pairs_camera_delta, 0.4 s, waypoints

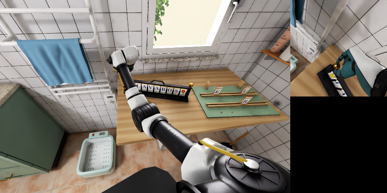R -123 -136 749, -2 70 72, -33 -68 65, 11, tips 12 29 125, 18 64 125, 7 45 69, -10 42 61, -22 41 56. Base. Camera 570, 2 -70 -72

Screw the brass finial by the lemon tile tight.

position x=-1 y=+0 z=+0 rotation rx=+0.0 ry=+0.0 rz=+0.0 grip=+7 thumb thumb_x=+3 thumb_y=-5 thumb_z=+0 index index_x=-2 index_y=+6 index_z=+0 middle middle_x=+0 middle_y=+0 middle_z=-1 little little_x=+1 little_y=+0 little_z=-1 | base forward=+0 left=+0 turn_left=+0.0
